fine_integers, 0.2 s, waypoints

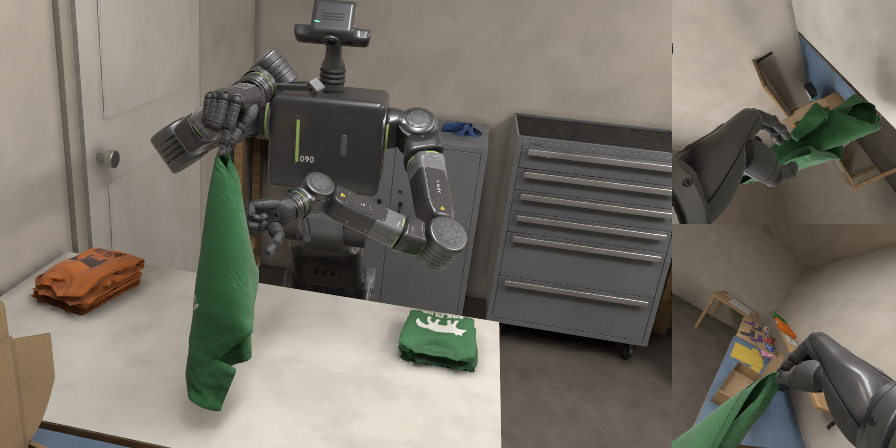R 634 -91 1277, 55 -14 -82, 79 -21 57, 0, tips 15 43 126, 17 53 126, 7 45 63, -10 43 56, -22 41 51. L 522 -59 1052, 97 13 -21, -14 99 -1, 36, tips 15 -22 124, 23 -73 125, 6 -72 126, -9 -41 66, -21 -39 59. Base. Camera 1689 217 1590, -92 -10 -37, -13 99 7
63434,-9129,127658,20786,15933,5011,0,1462,4266,12550,1666,5309,12611,655,4488,6273,-1004,4303,5585,-2165,4149,5092,52188,-5925,105227,-1256,17782,940,3557,1525,-2175,12410,2349,-7265,12530,617,-7199,12566,-949,-4056,6583,-2144,-3904,5935,0,0,0

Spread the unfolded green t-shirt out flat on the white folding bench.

63430,-9124,127670,20790,15927,5011,0,1903,8072,10611,2359,1664,10518,657,4468,6283,-1009,4274,5574,-2107,4127,5111,53892,-5668,104832,-1245,17765,931,3578,1538,-2149,12414,2397,-7243,12604,696,-7220,12520,-955,-4080,6545,-2096,-3908,5883,5,-4,0
